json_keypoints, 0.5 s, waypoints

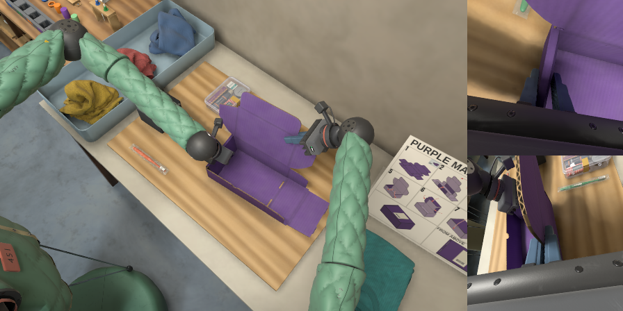R 865 -192 215, -28 73 -63, 96 20 -19, 3. L 749 -23 55, 46 7 -89, 21 -98 3, 20. Base. Camera 375 -477 1108, 32 35 -88, 72 -69 -1
{"right": {"points": [898.1, -278.9, 290.4, 853.9, -194.0, 217.0, 875.6, -189.4, 212.8]}, "left": {"points": [694.0, -32.2, 160.8, 753.3, -43.1, 55.1, 744.9, -3.8, 54.0]}, "base": [0.0, 0.0, 0.000]}

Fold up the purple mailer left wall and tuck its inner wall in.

{"right": {"points": [901.5, -279.1, 286.5, 858.2, -193.3, 213.9, 877.4, -189.2, 210.1]}, "left": {"points": [696.2, -32.1, 158.5, 754.4, -38.3, 52.6, 748.0, -8.1, 51.8]}, "base": [0.1, 0.1, 0.001]}
